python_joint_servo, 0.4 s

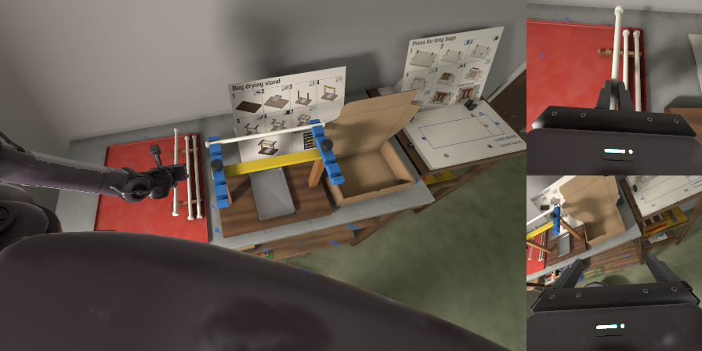R joints 70 132 -88 110 -33 44 -105, 320 -525 404, 64 42 -64, 33 -91 -26, 110. L joints 54 69 -119 93 13 -42 -65, 451 451 80, 62 32 -71, 45 -89 -1, 11. Torso joints 912. Base. Head 17 60. Camera 117 19 806, 47 15 -87, 30 -96 0
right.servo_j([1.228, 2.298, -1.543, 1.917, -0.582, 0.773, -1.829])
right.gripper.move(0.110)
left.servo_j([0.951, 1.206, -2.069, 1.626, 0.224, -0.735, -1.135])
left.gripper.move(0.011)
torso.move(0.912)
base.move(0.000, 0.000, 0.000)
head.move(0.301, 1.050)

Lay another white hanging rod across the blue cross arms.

left.servo_j([1.129, 1.477, -1.984, 1.893, -0.052, -0.554, -1.364])
left.gripper.move(0.000)
head.move(0.300, 1.050)
